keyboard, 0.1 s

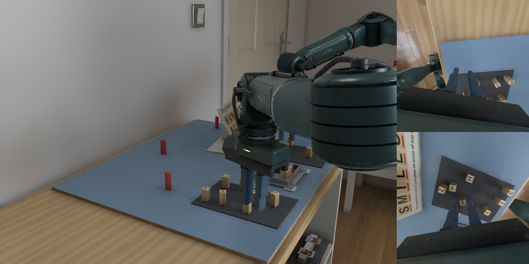R 254 357 1035, 0 100 0, 100 0 4, 21. L 100 342 626, 0 100 0, -65 -1 76, 21. Base. Camera 1222, 0 31 95, 100 1 0

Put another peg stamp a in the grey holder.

R> f6
